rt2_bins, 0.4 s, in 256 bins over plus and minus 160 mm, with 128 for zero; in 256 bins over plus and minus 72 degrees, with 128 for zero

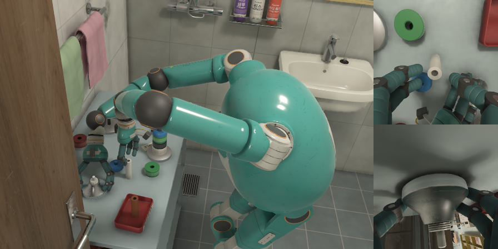R 585 66 781, -2 71 -70, -99 6 8, 73, tips 0 -48 145, 12 48 147, -12 36 146. L 471 -1 863, 0 -1 -100, 33 94 -1, 37, tips 0 28 145, 12 -26 146, -12 -27 146. Base. Camera 361 991 1766, -7 -79 -60, -100 4 6

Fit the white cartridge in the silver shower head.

0 128 128 128 128 128 128 138 128 128 129 128 129 126 128 128 128 128 128 103 128 128 128 202 128 128 130 128 128 129 128 129 129 128 128 128
